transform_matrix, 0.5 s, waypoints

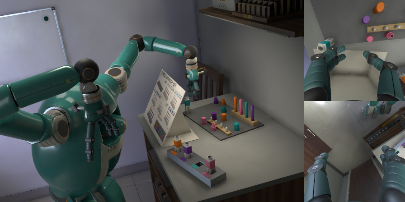R 307 -315 346, 0 0 -100, 0 100 0, 126, tips 0 -75 146, 12 74 147, -12 74 147. L 344 533 156, 0 0 -100, 59 -81 0, 43, tips 0 31 145, 12 -30 146, -12 -30 146. Base. Camera 861 -1082 832, -40 84 -37, 92 37 -14
right matrix: -1.000 -0.001 0.002 0.307 -0.001 1.000 0.003 -0.315 -0.002 0.003 -1.000 0.346; gripper: 0.126; thumb: 0.000 -0.075 0.146; index: 0.012 0.074 0.147; middle: -0.012 0.074 0.147
left matrix: 0.811 0.586 -0.002 0.344 0.586 -0.811 0.000 0.533 -0.002 -0.001 -1.000 0.156; gripper: 0.043; thumb: 0.000 0.031 0.145; index: 0.012 -0.030 0.146; middle: -0.012 -0.030 0.146
base: 0.000 0.000 0.000

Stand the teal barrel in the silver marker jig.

right matrix: -1.000 -0.001 0.002 0.307 -0.001 1.000 0.002 -0.314 -0.002 0.002 -1.000 0.346
left matrix: 0.844 0.537 -0.005 0.268 0.537 -0.844 0.007 0.617 -0.001 -0.009 -1.000 0.138
